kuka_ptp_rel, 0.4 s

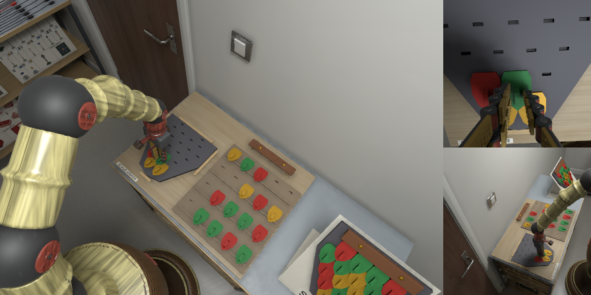R joints -27 25 32 93 5 36 22, 492 250 58, -12 0 -99, 0 -100 0, 20. Torso joints 254. Base. Camera 284 -223 1042, 36 29 -89, 65 -76 2

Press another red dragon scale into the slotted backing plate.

PTP_REL {A1 7.05, A2 -4.63, A3 0.46, A4 4.02, A5 -1.30, A6 0.45, A7 -5.96}
